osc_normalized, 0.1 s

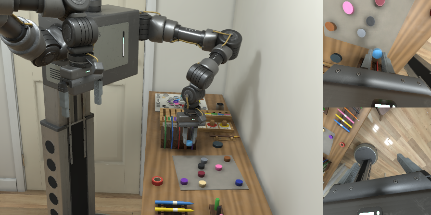R 361 -349 405, 0 0 -100, 0 -100 0, 110. L 395 197 92, 0 0 -100, -68 -73 0, 26. Base. Camera 1106 -1029 833, -53 75 -39, 81 59 5

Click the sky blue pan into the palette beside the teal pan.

[0.000, 0.000, 0.000, 0.000, 0.000, 0.000, -1.00, 0.020, 0.116, 0.071, 0.000, -0.001, 0.056, 1.00, 0.000, 0.000, 0.000]
